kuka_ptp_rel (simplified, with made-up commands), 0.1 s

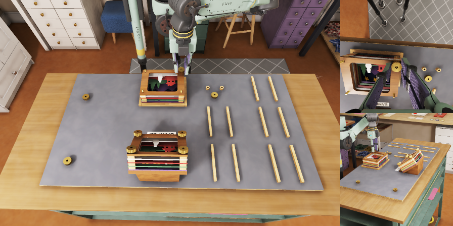R joints -73 105 53 138 52 101 115, 474 -11 956, 0 0 -100, 17 99 0, 23. Torso joints 578. Base. Camera 997 -160 1508, -52 10 -85, 22 98 -2

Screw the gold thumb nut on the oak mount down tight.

PTP_REL {A1 0.95, A2 -1.04, A3 -0.24, A4 -0.04, A5 0.38, A6 1.04, A7 11.37}
GRIP(14.7)
